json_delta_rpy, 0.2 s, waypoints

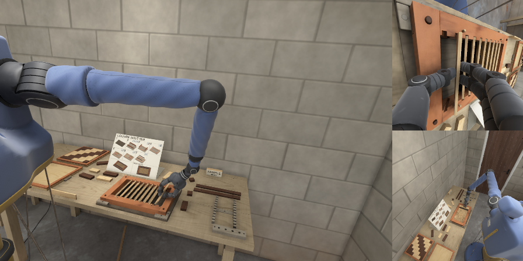R 320 -655 76, 16 62 -77, 30 71 63, 1, tips 0 -13 176, 15 11 178, -15 11 177. Base. Camera -637 -642 790, 94 -18 -29, -16 -98 9

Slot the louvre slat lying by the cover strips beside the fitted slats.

{"arm": {"position": {"x": -1.2, "y": 0.5, "z": -4.8}, "rotation": {"roll": -0.8, "pitch": -2.1, "yaw": 0.0}, "grip": 0.00, "thumb": {"thumb_x": 0.0, "thumb_y": 15.8, "thumb_z": -7.4}, "index": {"index_x": 0.0, "index_y": -13.5, "index_z": -5.8}, "middle": {"middle_x": 0.0, "middle_y": -12.7, "middle_z": -5.7}}}
